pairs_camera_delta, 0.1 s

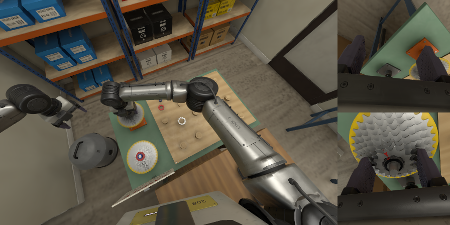R -210 -5 582, 0 36 93, 97 -21 8, 69. L -430 20 512, 0 36 93, 56 -77 30, 85. Base. Camera 687, 0 -36 -93

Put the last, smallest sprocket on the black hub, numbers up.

R: position x=+0 y=-2 z=-4 | L: position x=+5 y=+0 z=+0 rotation rx=+0.0 ry=-0.3 rz=-0.7
